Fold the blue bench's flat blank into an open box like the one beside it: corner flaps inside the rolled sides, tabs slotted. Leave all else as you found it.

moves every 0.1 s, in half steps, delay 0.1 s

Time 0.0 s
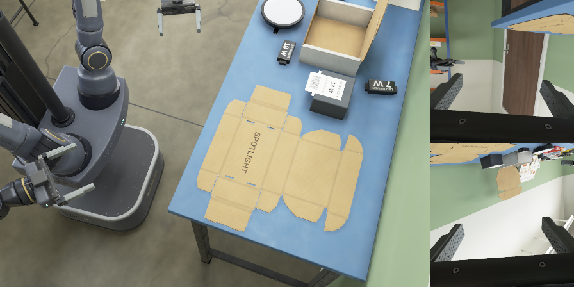C563 R411744358587507548453489588110e318723393 L464763482507515401600497506110e392720522

hold
B505500498
B516501494
B532502488
B546502483
L506502498 B554502480
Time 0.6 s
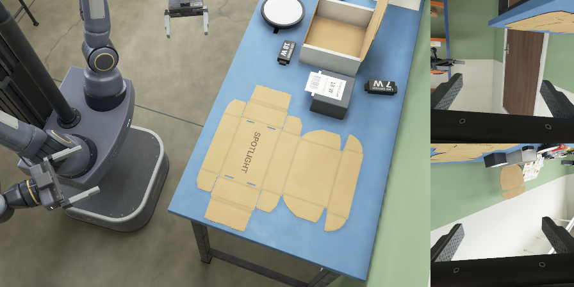C563 R417744355589507546455490589110e323723393 L473763478505515401600497504110e399720520

R501500499 B557502479
B555503479
B547502482
B534502487
B519501493
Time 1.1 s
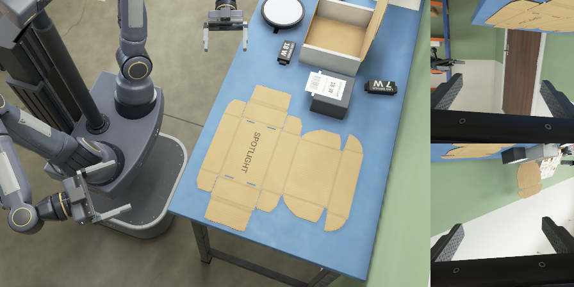C563 R437744344592507540461489592110e346723389 L502764463497515401600497497110e431720510

hold
hold
hold
hold
hold
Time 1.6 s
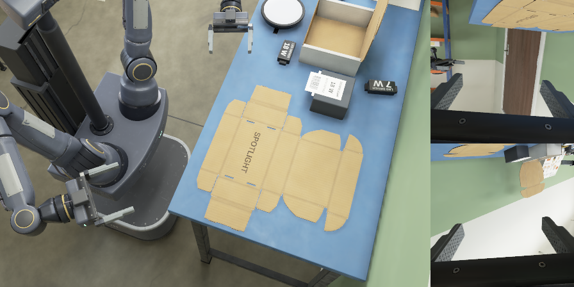C563 R439744343592507539462489592110e350723388 L504763461497515401600497496110e437720508

hold
R501500501497498500480 L499498499501502499460
R518502511483488499500 L502496493508510488460
R536504519468478497500 L505492488514518477460
R550506523458472497500 L508492482520522469500
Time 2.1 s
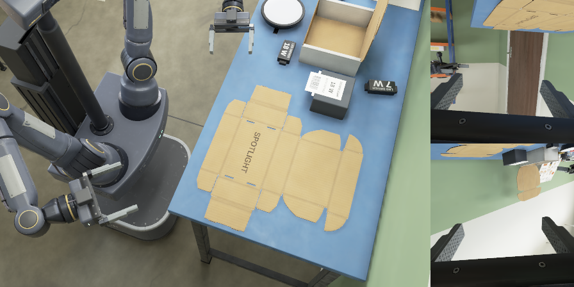C563 R441744344590510543457497590109e350723386 L505763461493519402599491491109e437720508

R554510525455470497500 L508496479522526467460
R558514529449468497500 L510500478525528465460
R559516531448466498500 L510504478525528465460
R559518531446464497500 L508508479526530463460
R562522531444462497500 L508512479527532461460
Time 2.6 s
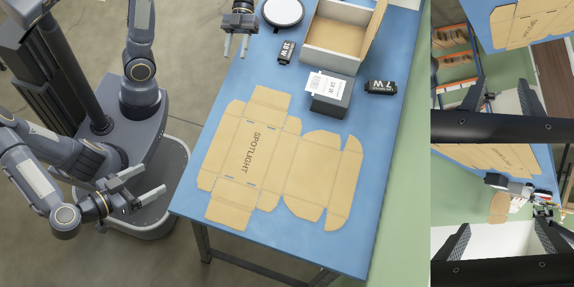C563 R456748352575531559433534566090e357721374 L507763455480544412587467463037e442721509

R562524531442462495500 L510514481527532461470
R563526532441462496500 L508516482528532459500
R563530532441462496500 L507520483530532458500
R562534531441462496500 L505522485528532456500
R561536529441462496500 L505522485527532458500
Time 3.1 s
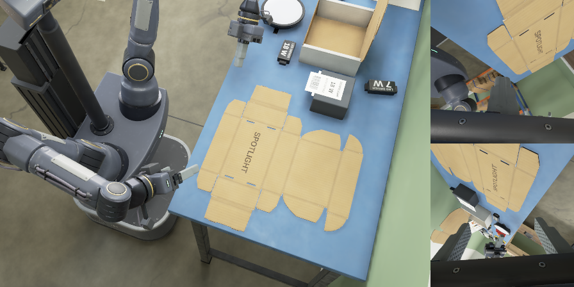C563 R474755360555561557420559514090e370719363 L510768450479572434556454431000e446722508

R559536531439460495500 L504522486530534458500
R559540531438460496500 L504522486530534458500
R558540529439462495500 L505522488530532458500
R555542529441462496500 L504522489528532459500
R554542527441462496500 L502522490527532461500
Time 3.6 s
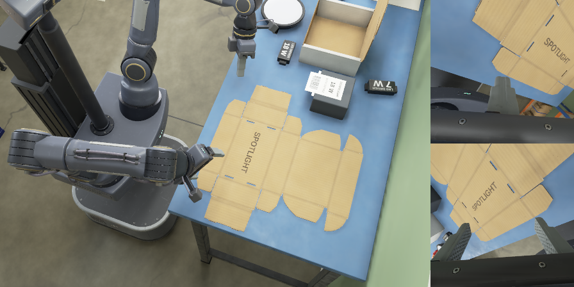C563 R490766367540585533429552453090e386719357 L512774446494592460514461409000e446721506

R549542526445464495500 L503522492525530462500
R548542524446466497500 L502522490525530462500
R545540524449466497500 L502522490525528462500
R541538520452468497500 L503520492523526466500
R538538519454470496500 L502518493522526467500
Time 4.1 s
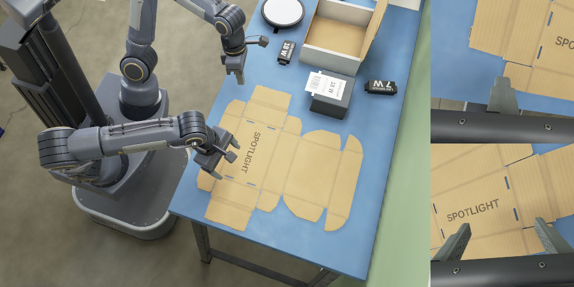C563 R503777374537593502452521415090e403720358 L513780444519596481479485403000e442720505

R533534516459474496500 L500516494519522473500
R519518510476486497500 L500508497511512482500
hold
R499498499499500499500
R497498500500500500500
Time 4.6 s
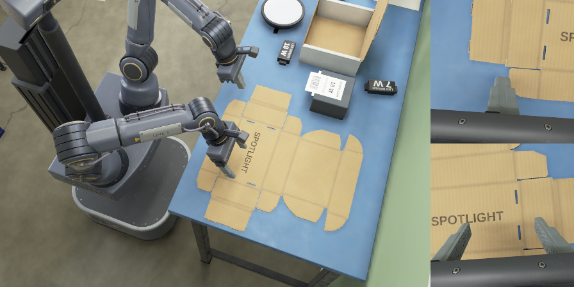C563 R509783377540591485465500406090e411721362 L513783443532594488465500406000e440719506

hold
hold
R496500501 L497498500
L496498501
R497498500
hold
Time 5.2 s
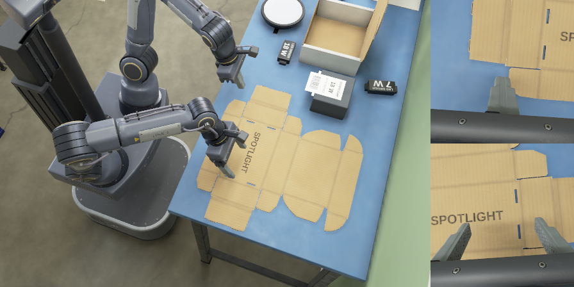C563 R509783377540591485465500406090e411721362 L513783443532594488466500406000e440719506

R497498500
hold
R504512499 L500502500
R516534494 L501510499
R525554489 L503518497
R528558489 L506522498501502501500
R522550491 L504526499
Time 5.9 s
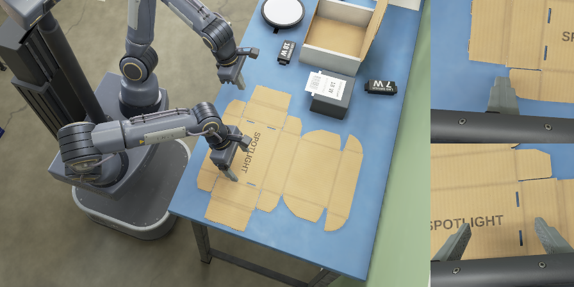C563 R512789376539591486465500406090e415722361 L514785443532594488466500406000e441720505

R510536496 L506526498
R501522499 L503522497
R497516500 L503518497
R497512500 L503514497
L501508499
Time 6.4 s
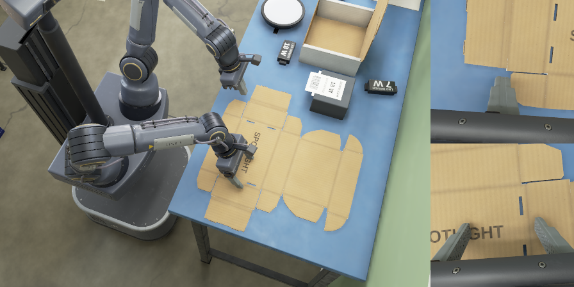C563 R515797374540590485465500406090e419723361 L515791442532594488465500406000e444720504

hold
hold
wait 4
L499496499
hold
hold
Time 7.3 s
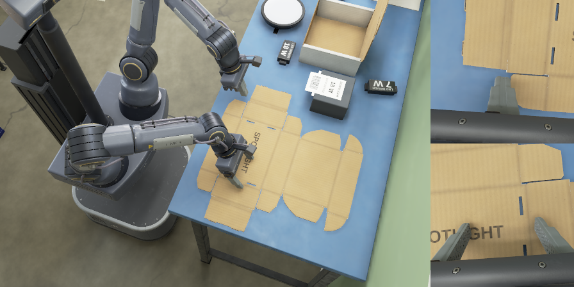C563 R515797374540590485465500406090e419723362 L516792442532594488465500406000e445720504

hold
L497516500
L496532498
L497532497
L498522494
L494510487
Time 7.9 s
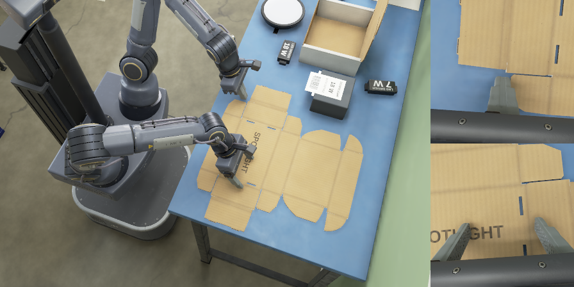C563 R515797374540590485465500406090e419724362 L516797441531594488465500406000e446720504

L493502483
L493500483
L494496487
L494484487
L495470486
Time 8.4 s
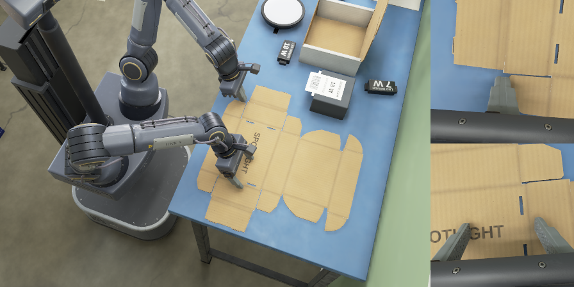C563 R515797374540590485466500406090e419724361 L515798440532594490465501406000e447721503

L493458480
L491458478
L499474496
L509498519
L510528526499500499500
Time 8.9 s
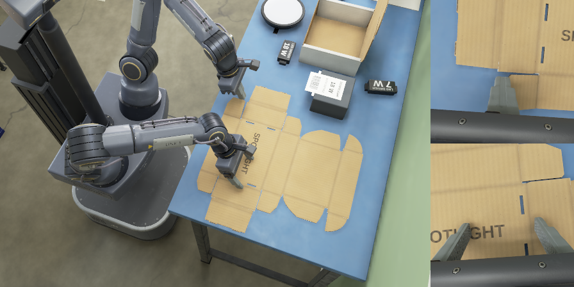C563 R515797374540590485465500406089e419723361 L514790438531594489465501406000e446720503

L503548513
L496536496
L491508484497500500500
L493484483490500504500
L492472485481500506500
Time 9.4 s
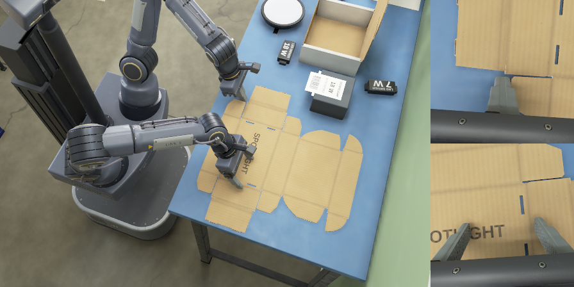C563 R515797374540590485465500406090e419723361 L515797439532594487465499406000e446720503

L490466477474500510500
L488466468470500511500
L484468458471502510500
L482476452474502510500
L482488452478502509500
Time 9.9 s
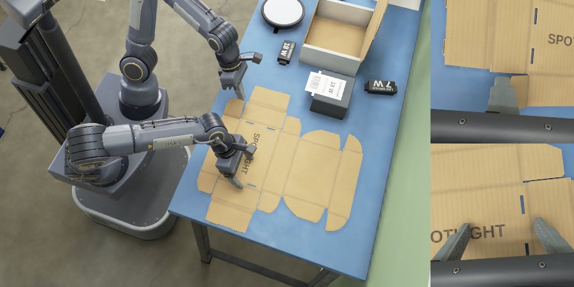C563 R515797374540590485465500406090e419723361 L513789434525592469466478409000e443720505

L483496454480500507500
L482506455481500506500
L481514458481500506500
L483518459484500506500
L485518462486500505500
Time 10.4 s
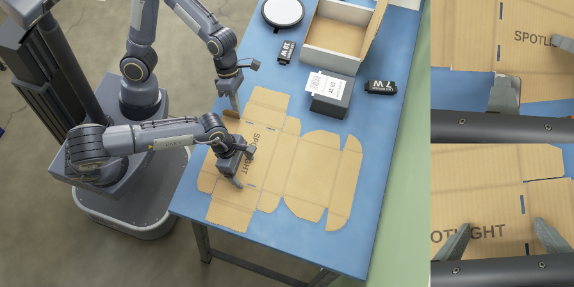C563 R515797374540590485465500406090e419724361 L509789422519586452468459414000e445720505

L488520471488500505500
L491520481490500504500
L494516490
L495510494
hold
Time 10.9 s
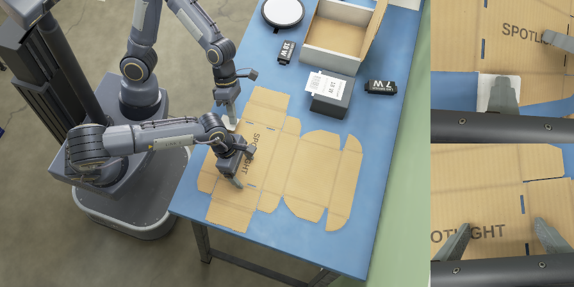C563 R515797374540590485465500406090e419723361 L506794416516581444470450419000e448721504

hold
hold
hold
hold
L500500500
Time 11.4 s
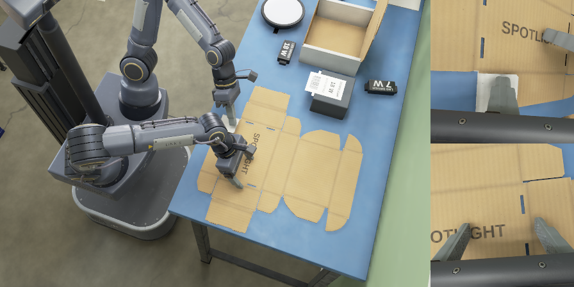C563 R515797374540590485465500406090e419723361 L506795415516582444470450419000e448721504

hold
hold
L525476504509500498500
L550452509517500493500e525506492
L570450516522500491500
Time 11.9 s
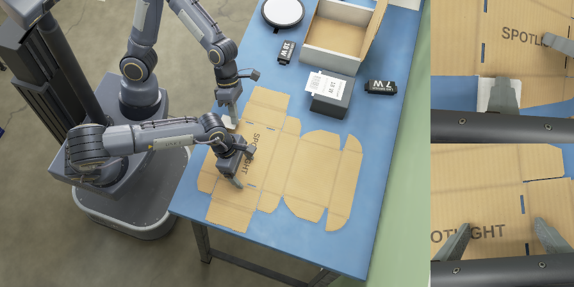C563 R515797374540590485465500406090e419723361 L511790416517584449468456416000e451722503

L577464520522498491500
L584476522523498490500
L583484525523498490500
L585494526525500492500
L585500526522500491500
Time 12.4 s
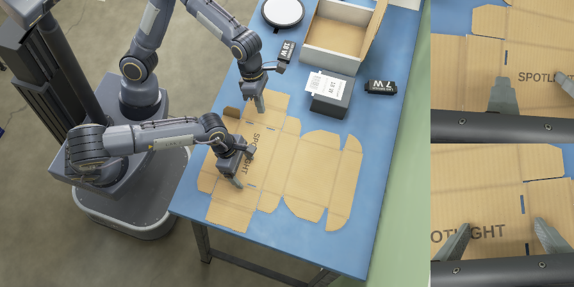C563 R515797374540590485465500406090e419723361 L532785422524592468467477409000e463725496

L586510522522500491500
L582518521522498491500
L579534513523498490500
L568544507522500491500
L540544500513500494500
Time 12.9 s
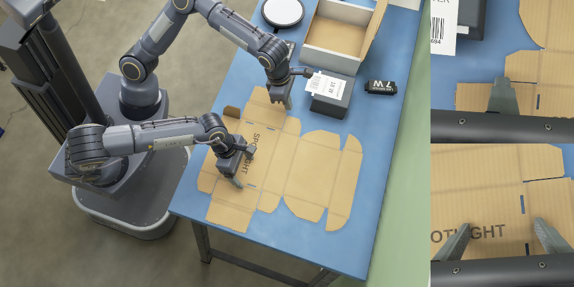C563 R515797374540590485465500406090e419723361 L552790426530594485466496406000e474731488

L516538500
L499528499
L495520494
L494510487
L491504481
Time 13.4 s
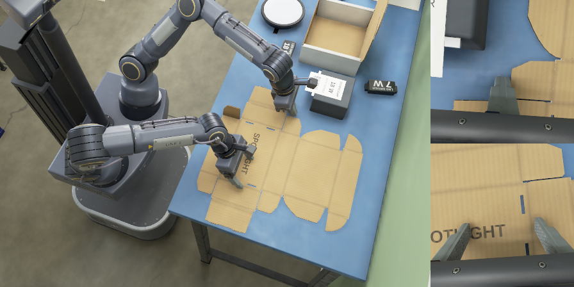C563 R515797374540590485465500406090e418723361 L555798426532594489467500406000e478734484

L491502481
L492498485
L492486485
L491472484
L489458478
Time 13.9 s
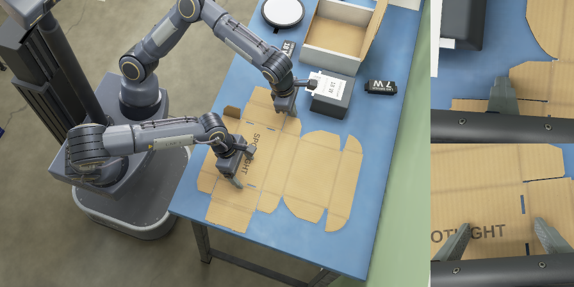C563 R515797374540590485465500406090e418723361 L555796425533594490467501406000e478734483

L487458477
L493474495
L502500517
L504530523
L503548513
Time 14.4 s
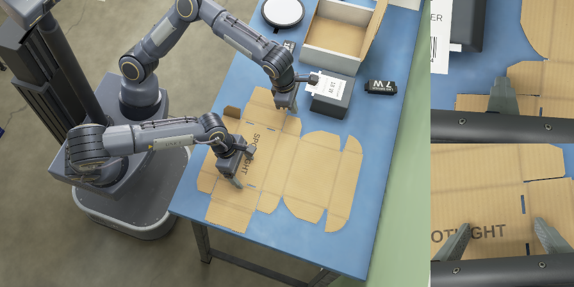C563 R515797374540590485465500406090e418723361 L555791425532594489466500406000e477733482

L496538496
L492510485
L493484483491500502500e505504506
L493472483481500506500
L489464475473500508500
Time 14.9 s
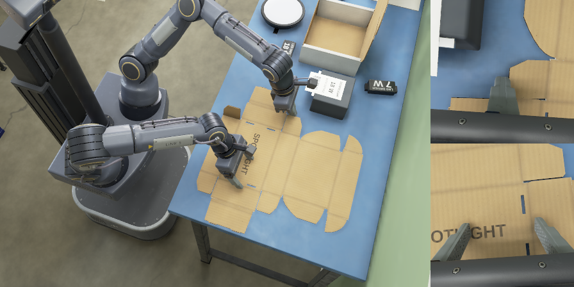C563 R515797374540590485465500406090e419723361 L555796424531594486467497406000e478734484

L486464467470500511500
L483468456470502511500
L480478451474502510500
L482488452478500509500
L483496454480500507500
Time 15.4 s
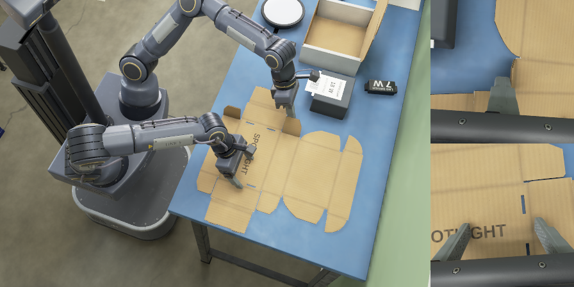C563 R515797374540590485465500406090e419723361 L551788415523590463468472410000e479735488

L483506456481500506500
L483512456481500506500
L484518458484500506500
L485520462486500505500
L488520468487500503500
